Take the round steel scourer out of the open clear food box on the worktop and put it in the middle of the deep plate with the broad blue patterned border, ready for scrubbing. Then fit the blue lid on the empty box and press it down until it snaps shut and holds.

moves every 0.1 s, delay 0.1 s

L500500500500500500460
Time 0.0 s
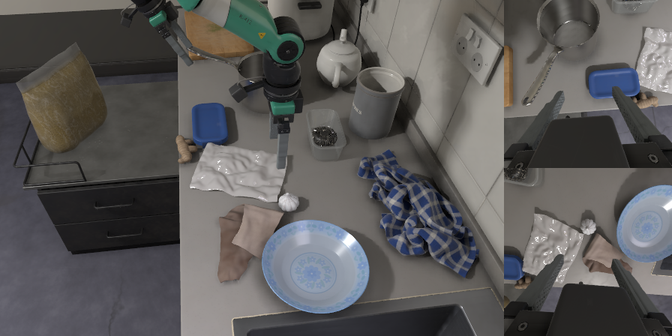C546 R513655410500600500512500401080e470551405 L459654504548588506512500401080e374576494

R502502505500499498500 L507500496500503500460
R505505513500497495500 L517501491500507499460
R508509522501495491500e482519510 L528501485499512499460
R508510529501494489500e469531510 L534500481499515498460
R506509532502494488500e462536509 L538499478499517498460
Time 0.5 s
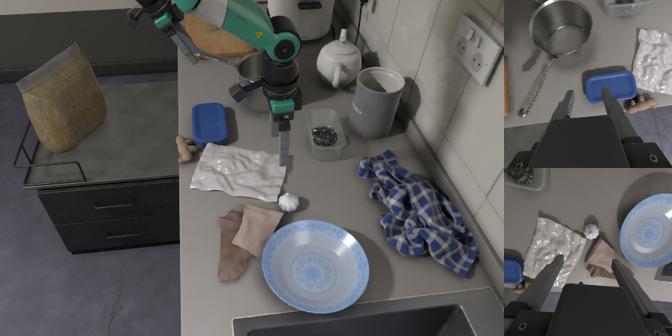C546 R515657416507600500516499401080e466555408 L466654501549587501502499400031e380577495

R503506536502493486500e457537508 L541498473499519497469
R500502539503492484500 L546496469499522497500
R495498542504491483500 L549492464498524496500
R491493543506491483500 L551489462498524495500
R486487543507491483500 L550485460498524494500
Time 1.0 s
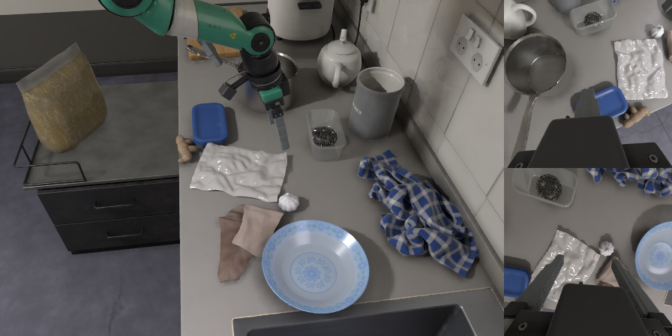C546 R515658431527596506526498404080e448569410 L484653488551585485473499404000e395580497

R481481541507491483500 L548483459498524494500
R476475538508491483500 L546480457499524493500
R473470535508491483500 L544477457498523493500
R474470529508492486500 L538478461499521493500
R477473522507493489500 L530481468498517494500
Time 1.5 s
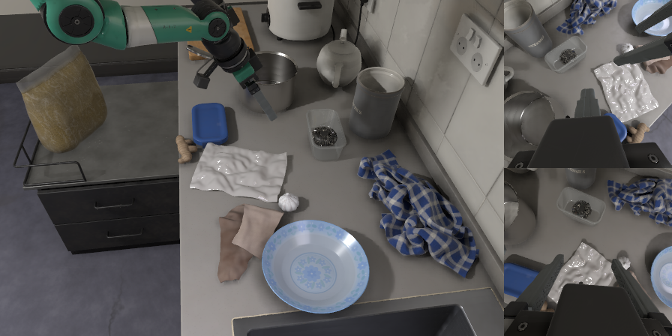C546 R507650445545588517536500407080e430577408 L501646473551580469447501415000e410579496

R484481514505495493500 L519487479499511496500
L510493488
hold
hold
hold
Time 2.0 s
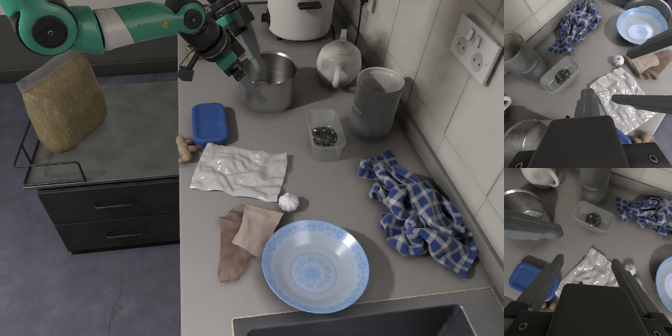C546 R502644449551583525542502409080e420579404 L507642466550578462437502423000e418577495

hold
B502501499
B508506495
B518514489
B529522483
B539528477
B547534472
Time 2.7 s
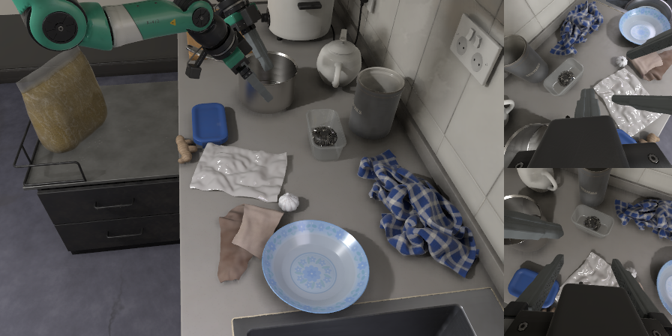C546 R509644453551583523538502408080e428579412 L515642470549578460434502425000e430577504

B553537469
L501499501 B555539468
B554539468
B551537470
B546533473
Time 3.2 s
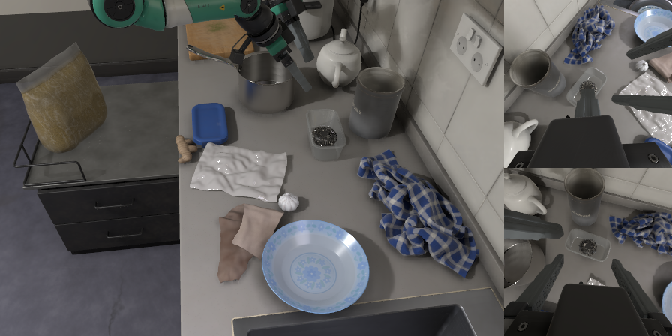C546 R534644463554583517528502404080e448579431 L542642479544578455426503433000e461577522

B538527478
B528520483
B517512489
hold
hold
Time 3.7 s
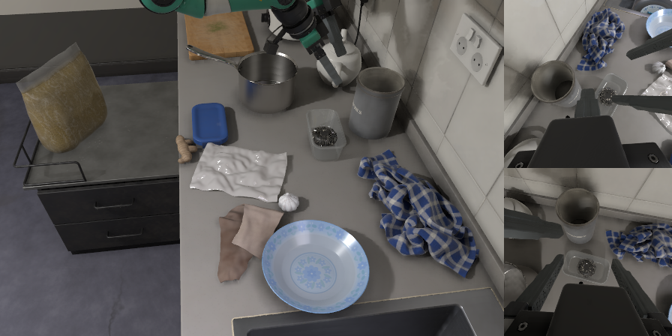C546 R549643467555583514522502402080e459579439 L558642483541578452422503437000e476577529

hold
hold
hold
hold
R500502500 L500502500
R500508500e500508500 L500508500e500508500
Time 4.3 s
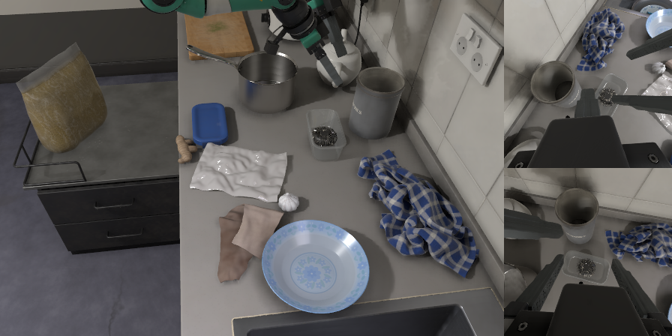C546 R549644467555583514522502402080e459579439 L557642483541578452422502437000e476577529

R500516500e500516500 L500516500e500516500
R500525500e500524500 L500524500e500524500
R500531500e501527500 L500531500e501527500
R500533500e501528500 L500533500e501528500
R500533500e501528500 L500533500e501528500
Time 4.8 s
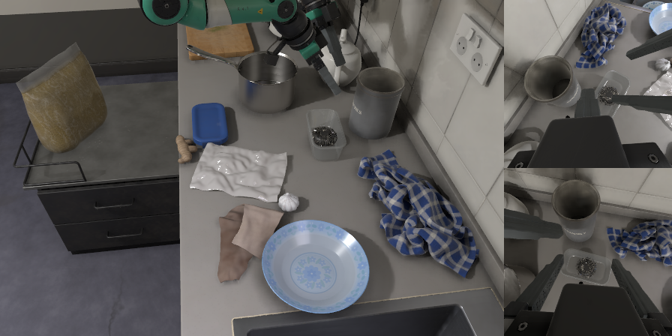C546 R549652467555583514522502402080e459585439 L557650483541578452422502437000e476583529

R500530500e500528500 L500531500e501528500
R500529500e500528500 L500529500e500528500
R500528500e500528500 L500528500e500528500
R500527500e500528500 L500527500e500528500
R500527500e500528500 L500527500e500528500
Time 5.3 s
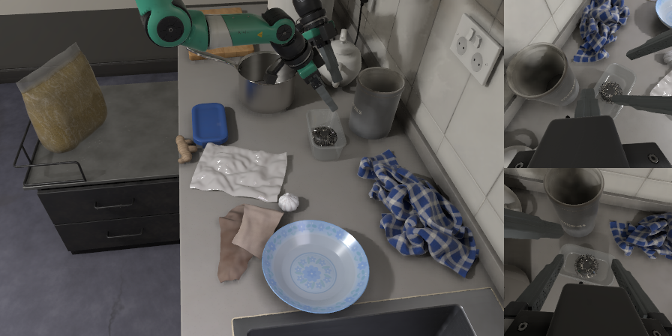C546 R549665467555583514522502402080e460598439 L557663483541578452422502437000e477596529

R500527500e500528500 L500527500e500528500
R500528500e500528500 L500527500e500528500
R500526500e500528500 L500526500e499528500
R500522500e499528500 L500523500e498529501
R500515500e498523499 L500516500e498523501
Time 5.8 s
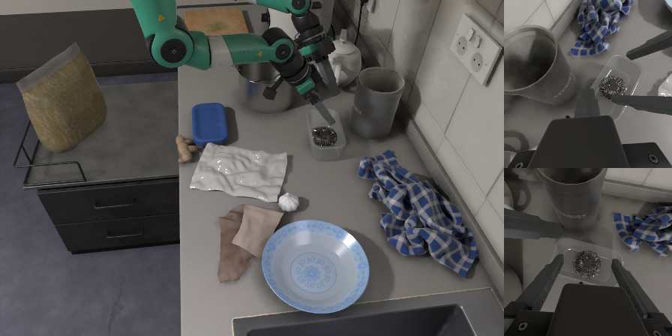C546 R549675467555583514522502402080e459609439 L557673483541578452422502437000e476608529

hold
hold
hold
hold
R500513500498500504500 L503506497501500502500
R500525501497501509500 L506512494501501504500
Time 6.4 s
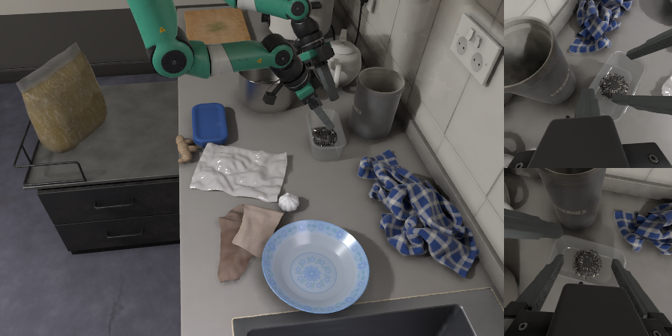C546 R549677467555583514522502402080e459613439 L557676483541578452422502437000e476611529

R502537501496501511500 L509517491501501504500
R504541501497501510500 L509518489
R506540501 L507518491
R507536501499500503500 L505517492
R507528501 L504514495
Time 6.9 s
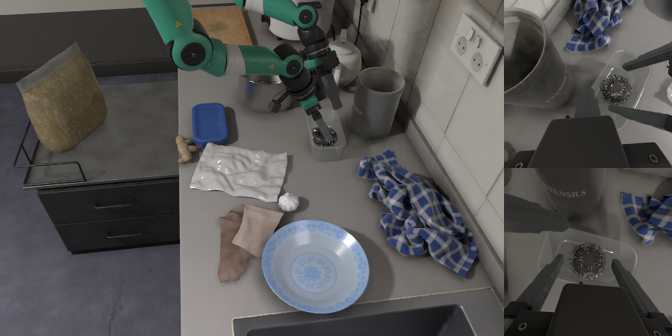C546 R550690468545589510521500402080e470610443 L560681479538580453421500438000e484609527

R505520501 L503511497
R502512501 L502508498
R501506501 L501505499
hold
L499503500
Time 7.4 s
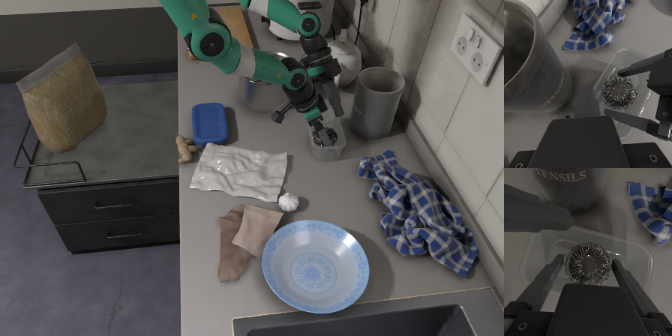C546 R552698468544589510521500402080e478607446 L562685478538580453422500438000e488607525

hold
R500500500500500500497
hold
R499501499500500500497
hold
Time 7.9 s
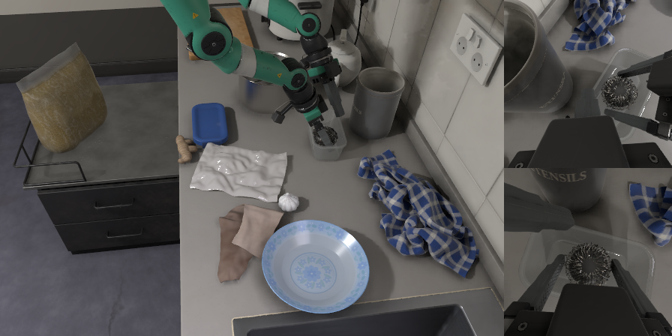C546 R552698468545589510521500402075e478607446 L562685478538579452422500438000e488607525

R499501499500500500497
hold
R499501500500500500497
hold
R499501500500500501497
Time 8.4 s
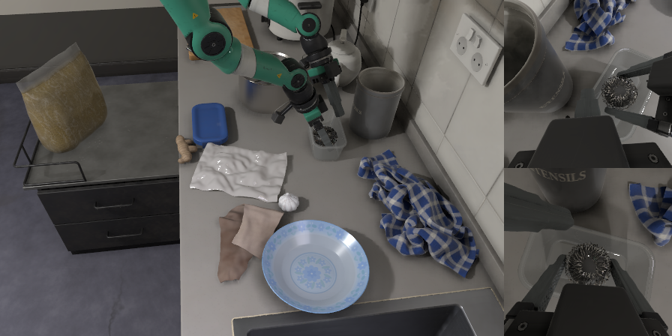C546 R552698468545589510521500402071e478607446 L562685478538579452422500438000e488607525

hold
hold
R499501500500500500497
R499501500500500500497
R499501500500500500497
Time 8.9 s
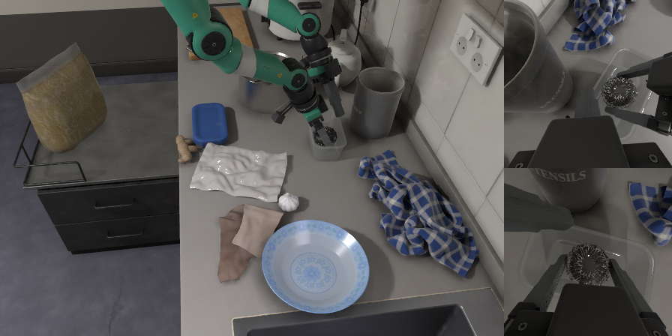C546 R552698468545589510521500402068e478607446 L562685478538579452422500438000e488607525

R500501500500500500497
R500500500500500500497
R500498500500500500497
R500495500500500500497
R499489500500500500497
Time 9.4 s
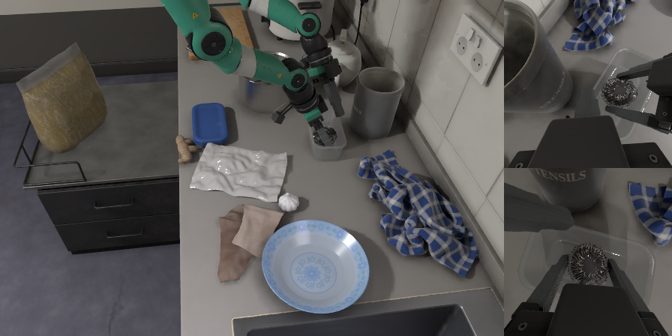C546 R552698468544589510521500402064e478607446 L562685478538579452422500438000e488607525

R499482500500500500497
R500474500500500500497 L497500500
R500469500500500500497 L497495502
R500464500501500498497 L493486507
R500461500502500493497 L489475514
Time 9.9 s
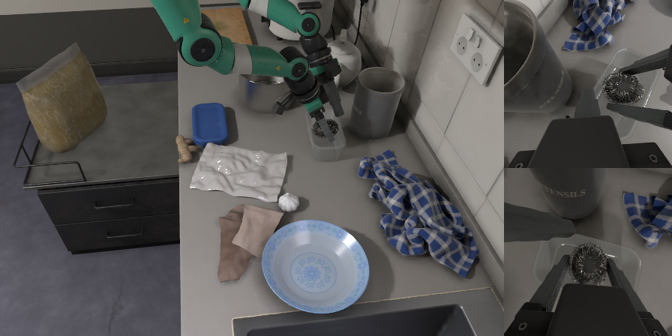C546 R552688468545589510521500402059e471610443 L561684478537580453421500438000e486607525

R500467500503500491497 L487473517
R499479500502500493497 L489480513
R500490500501500496497 L494490506500500499500
R501497500500500499497
R501499500500500500497
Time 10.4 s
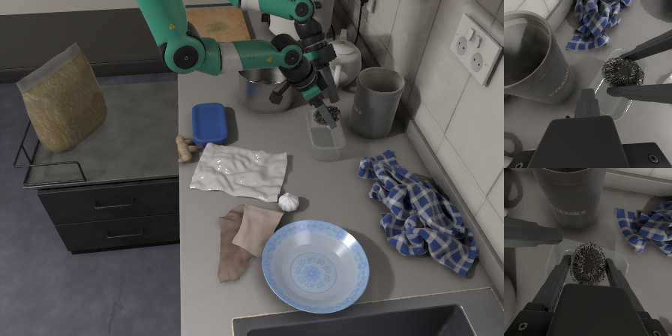C546 R552680468551585512521501402056e465612441 L558677483538580453422501438000e479610529

R500500500500500500497 L500500500
R501499498500500499497 L500499501500500500532
R503494490501502497497 L495493507499497497500
R507488478501506496497 L488486515499494494500
R511485461502510495497 L474484526499488494500
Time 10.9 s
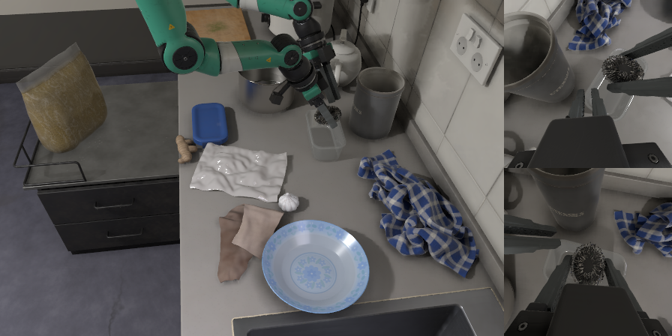C546 R553679467553584512520501402053e464612441 L557676483540579453422502437018e477611529

R513486446501514495497 L461484534499483496500
R514489435501516495497 L453486539499478498500
R512491431500517496497 L451487541499476500500
R508493428499517497497 L452486542499475501500
R505495428499518498497 L454485542499475501500
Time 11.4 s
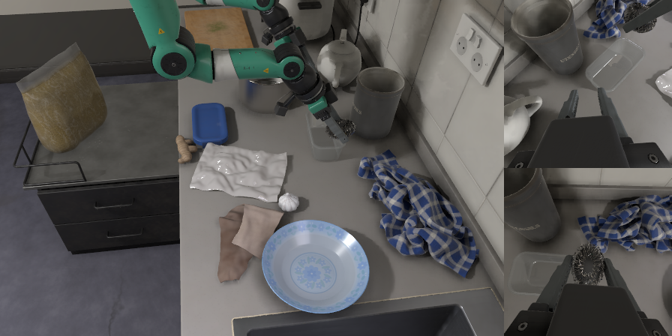C546 R558673442559580502499502400050e461613436 L540669499554577466443503418032e449613538

R500497427499518499497 L456483542499475501500
R497498427499518499497 L458482542498476500500
R493499427499518500497 L460482542498476499500
R490500428498518500497 L461483542498476499500
R486502428499518501497 L466490537498479500500
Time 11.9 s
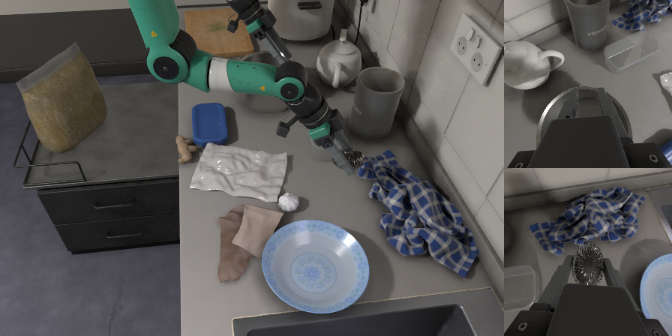C546 R556673413559580487476502403048e461613433 L523663515562576483473501404032e427607545

R483504429499518502497 L473498529499484501500
R479506430500518502497 L483503518
R475507432500518503497 L492503509500495500500
R472510434500518503497 L497501504
R469512435501517504497
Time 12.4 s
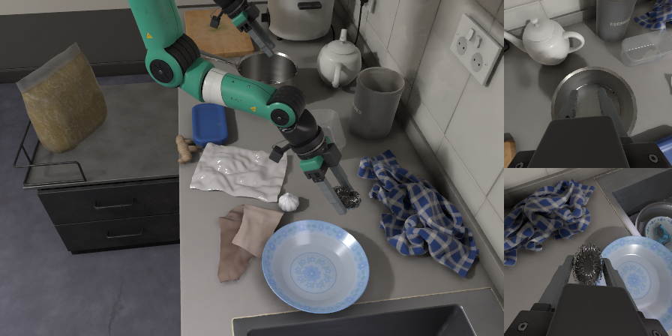C546 R548675386552582474454502411047e463612429 L516662523564576491487499401032e420603548

R466517438502517506497
R464521443504516508500
R469525457505513509497
R477524472505509509500
R486518486504505506497
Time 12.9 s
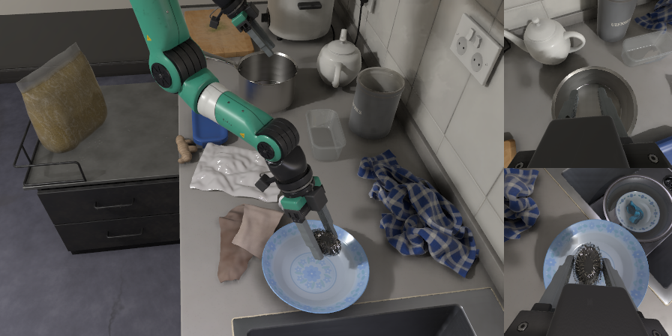C546 R536682367540587470438501421046e466611423 L516662523564576491487499401032e420602548

hold
R497504498501501502497
hold
hold
R501500500500500500497
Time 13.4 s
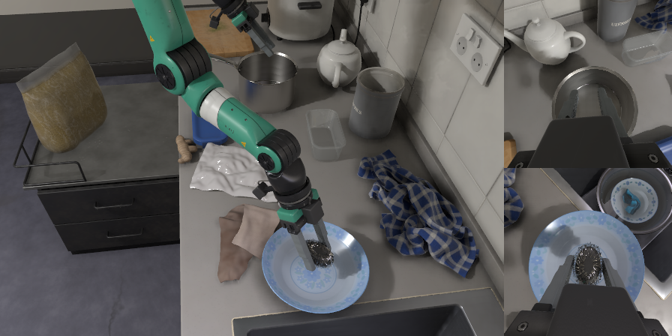C546 R534686364535589471436500423045e468609419 L516662523564576491487500401032e420602549

hold
R501506500
R500518499499500500500
R500528499499500500497
R499531499
R500527500
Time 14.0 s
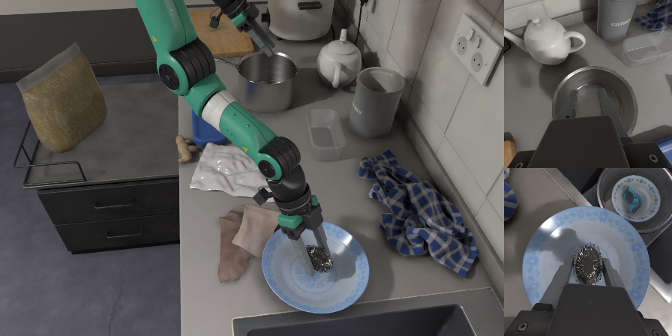C546 R534692364535589470436500423045e472608417 L516662523564576491487500401032e420602549

R499520500
R500512500
hold
hold
R500501500
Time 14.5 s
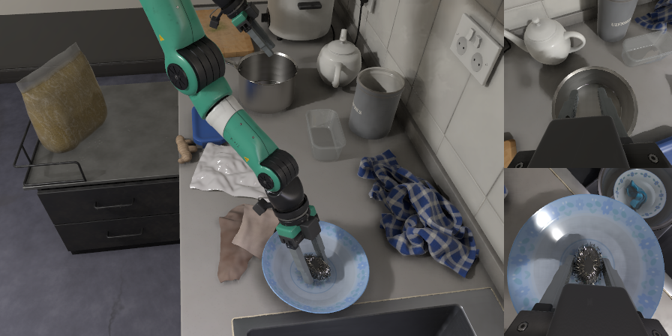C546 R534698364535589470436500423045e475606414 L516662523564576491487500401032e420602549

hold
hold
hold
R500500500500500500535
hold
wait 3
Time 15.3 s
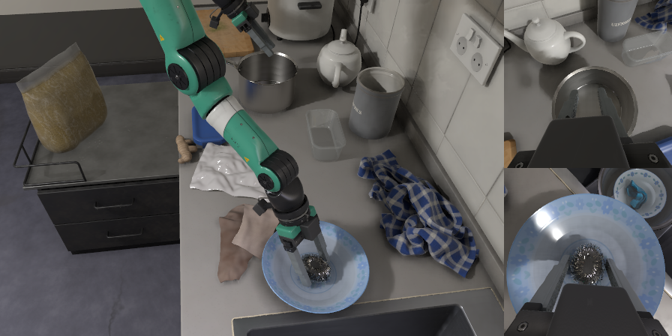C546 R534698364535589470436500423067e475605414 L516662523564576491487500401032e420602549

hold
R500499500
R500492500501500501500
R500482500
R500469500
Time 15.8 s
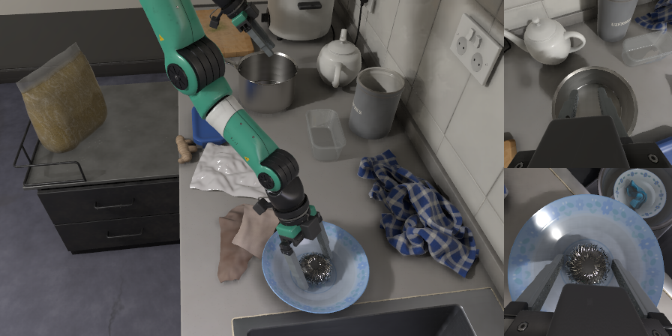C546 R534696364535589471436500423080e474606415 L516662523564576491487500401032e420602549

R499461501500500500500
R497458502497500496500
R494458505493500492500
R486458512490500488500
R478458519489500487500
